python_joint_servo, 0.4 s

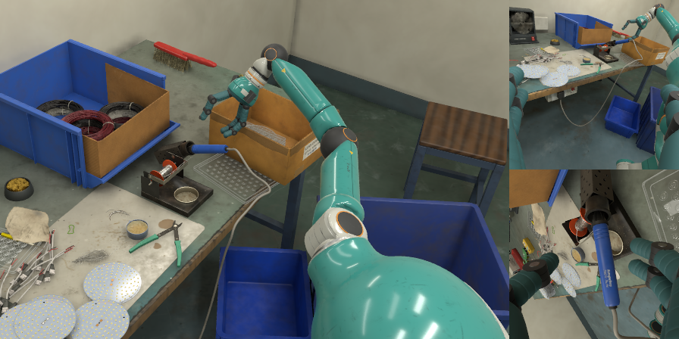R joints -36 69 95 58 -66 97 -56, 208 -766 188, 67 14 -73, -73 -6 -68, 68, tips 0 -43 145, 12 42 147, -12 42 147. L joints 62 45 29 136 -64 79 -88, 359 120 294, 9 -99 -13, -99 -11 11, 126, tips 0 75 145, 12 -74 147, -12 -74 147. Torso joints 299. Camera 533 622 1137, -24 -75 -61, -97 25 8
right.servo_j([-0.620, 1.203, 1.653, 1.015, -1.156, 1.696, -0.986])
right.gripper.move(0.068)
right.move_thumb(0.000, -0.043, 0.145)
right.move_index(0.012, 0.042, 0.147)
right.move_middle(-0.012, 0.042, 0.147)
left.servo_j([1.088, 0.790, 0.509, 2.382, -1.124, 1.376, -1.530])
left.gripper.move(0.126)
left.move_thumb(0.000, 0.075, 0.145)
left.move_index(0.012, -0.074, 0.147)
left.move_middle(-0.012, -0.074, 0.147)
torso.move(0.299)

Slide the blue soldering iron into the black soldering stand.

right.servo_j([-0.787, 1.267, 1.839, 0.833, -1.128, 1.824, -1.041])
right.gripper.move(0.069)
